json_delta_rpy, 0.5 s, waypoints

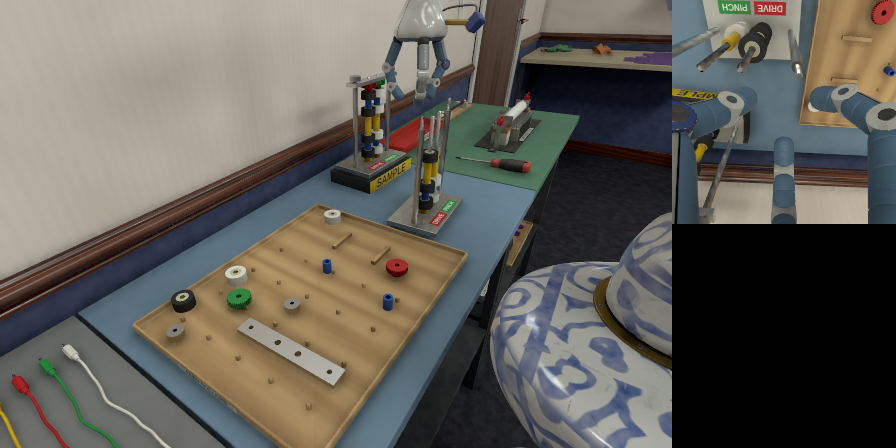R 479 -223 1055, 0 0 -100, 45 89 0, 47, tips 0 -31 146, 27 15 147, -27 16 147. Base. Camera 184 442 1220, 50 -69 -52, -82 -57 -4

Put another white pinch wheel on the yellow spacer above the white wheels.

{"arm": {"position": {"x": 75.8, "y": 159.2, "z": -59.7}, "rotation": {"roll": 0.0, "pitch": 0.0, "yaw": 25.4}, "thumb": {"thumb_x": 0.0, "thumb_y": -0.3, "thumb_z": 0.0}, "index": {"index_x": -0.5, "index_y": -0.4, "index_z": 0.0}, "middle": {"middle_x": -0.4, "middle_y": -0.6, "middle_z": 0.0}}, "base": {"forward": -0.1, "left": -0.1, "turn_left": 0.0}}
